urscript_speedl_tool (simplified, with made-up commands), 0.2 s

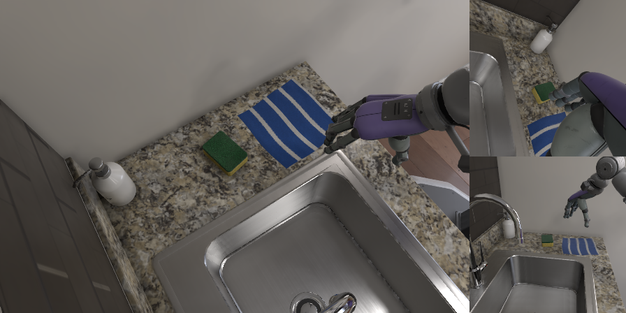R 194 559 274, 0 100 0, -97 0 23, 93, tips 15 -10 122, 21 103 119, 4 105 123, -13 105 119, -28 101 98. Camera 1709, -3 90 43, 100 4 0

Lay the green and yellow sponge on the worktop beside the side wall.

speedl(in_tool([-0.002, 0.002, -0.002, 0.00, 0.00, 0.00]), a=5)
rq_move(0)
set_thumb([0.000, 0.000, 0.000])
set_index([0.000, 0.000, 0.000])
set_middle([0.000, 0.000, 0.000])
set_ring([0.000, 0.000, 0.000])
set_little([0.000, 0.000, 0.000])
